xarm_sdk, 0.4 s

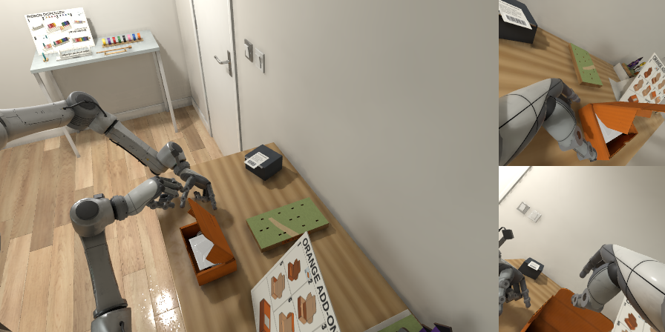R 549 61 250, 67 9 -74, 73 10 68, 23, tips 14 24 135, 17 78 136, 6 47 80, -11 43 71. L 627 157 77, -37 -86 -36, -91 25 34, 68, tips 9 6 133, 16 -108 135, 7 -48 81, -11 -43 71. Base. Camera 497 -608 908, 30 69 -66, 90 -43 -4
right.set_servo_cartesian([548.7, 60.9, 249.7, 137.5, 0.0, 97.6])
right.set_gripper_position(187)
right.move_thumb(14.1, 23.5, 134.5)
right.move_index(16.6, 78.1, 135.7)
right.move_middle(6.3, 47.1, 80.3)
right.move_ring(-10.9, 43.0, 70.9)
left.set_servo_cartesian([627.4, 157.4, 76.7, 137.2, -60.4, -66.5])
left.set_gripper_position(556)
left.move_thumb(9.4, 6.1, 133.5)
left.move_index(15.8, -108.3, 135.4)
left.move_middle(6.5, -47.6, 80.5)
left.move_ring(-10.9, -43.4, 71.2)
base.move(0.0, 0.0, 0.0)

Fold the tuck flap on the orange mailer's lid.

right.set_servo_cartesian([566.1, 62.1, 230.6, 137.5, 0.0, 97.6])
right.move_thumb(14.0, 23.9, 134.5)
right.move_index(16.3, 77.4, 135.6)
right.move_middle(6.2, 47.0, 80.3)
right.move_ring(-10.9, 43.2, 70.3)
left.set_servo_cartesian([625.7, 118.6, 69.6, 137.2, -60.4, -66.5])
left.set_gripper_position(554)
left.move_thumb(8.9, 6.1, 133.4)
left.move_index(15.8, -108.6, 135.3)
left.move_middle(6.6, -47.6, 80.0)
left.move_ring(-10.9, -43.4, 70.5)
base.move(0.0, 0.1, 0.0)
